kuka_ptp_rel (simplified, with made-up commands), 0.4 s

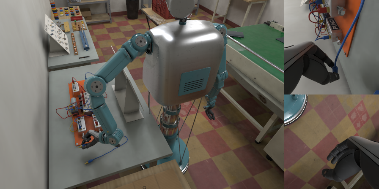R joints -14 14 0 33 0 -23 0, -22 -415 569, -68 -22 -70, 73 -11 -67, 25, tips 15 27 124, 21 67 125, 4 67 126. L joints -45 64 -73 80 131 96 -47, -122 625 871, -8 81 -58, -98 -17 -11, 3, tips 12 -33 125, 17 -56 126, 7 -45 63. Torso joints 435. Base. Camera -797 554 1795, 69 -28 -67, -36 -93 2

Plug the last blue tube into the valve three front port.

R: GRIP(25.3)
L: GRIP(0.0)
